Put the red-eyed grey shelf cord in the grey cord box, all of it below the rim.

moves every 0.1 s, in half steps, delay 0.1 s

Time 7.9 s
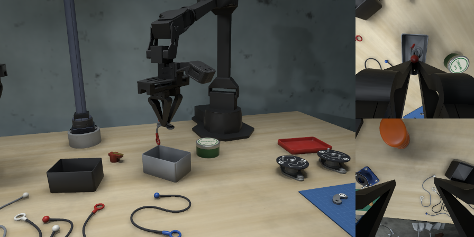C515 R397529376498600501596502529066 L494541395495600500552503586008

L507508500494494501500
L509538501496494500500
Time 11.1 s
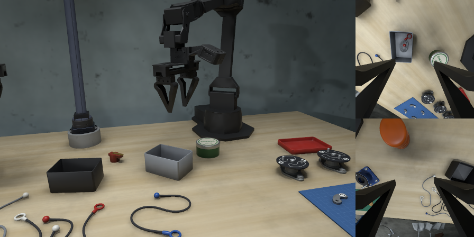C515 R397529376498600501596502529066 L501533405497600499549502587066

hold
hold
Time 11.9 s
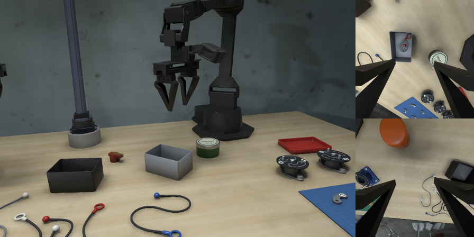C515 R397529376498600501596502529066 L501533405497600499549502587066

hold
hold
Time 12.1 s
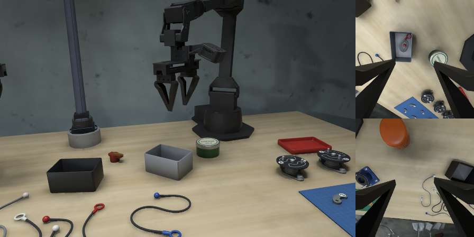C515 R397529376498600501596502529066 L501533405497600499549502587066

hold
hold
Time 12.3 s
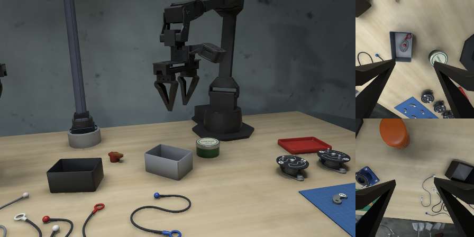C515 R397529376498600501596502529066 L501533405497600499549502587066

hold
hold
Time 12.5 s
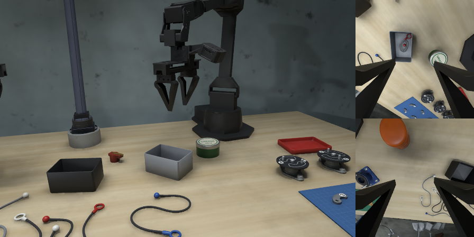C515 R397529376498600501596502529066 L501533405497600499549502587066

hold
hold
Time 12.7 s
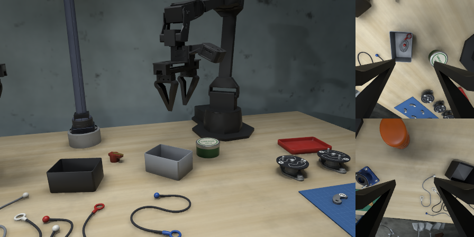C515 R397529376498600501596502529066 L501533405497600499549502587066

hold
hold
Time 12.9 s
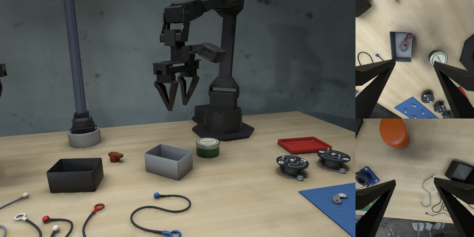C515 R397529376498600501596502529066 L501533405497600499549502587066

hold
hold
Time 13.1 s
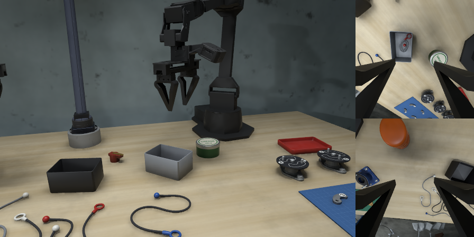C515 R397529376498600501596502529066 L501533405497600499549502587066

done
